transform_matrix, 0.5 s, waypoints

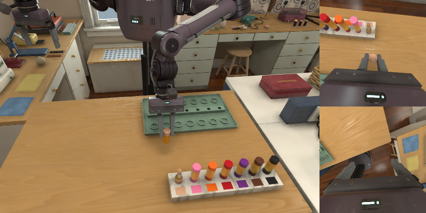R 445 -323 1184, 0 0 -100, 0 -100 0, 110. L 644 195 1006, 45 14 -88, 29 -96 0, 25. Base. Camera 1072 242 1500, -74 -13 -66, -18 98 1
right matrix: 1.000 0.000 -0.002 0.445 0.000 -1.000 0.002 -0.323 -0.002 -0.002 -1.000 1.184; gripper: 0.110
left matrix: 0.842 0.291 0.455 0.644 0.257 -0.957 0.138 0.195 0.475 0.001 -0.880 1.006; gripper: 0.025
base: 0.000 0.000 0.000

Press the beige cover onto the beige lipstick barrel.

right matrix: 1.000 0.000 -0.002 0.445 0.000 -1.000 0.001 -0.323 -0.002 -0.001 -1.000 1.183
left matrix: 0.840 0.291 0.459 0.756 0.256 -0.957 0.138 0.254 0.479 0.001 -0.878 1.034; gripper: 0.000
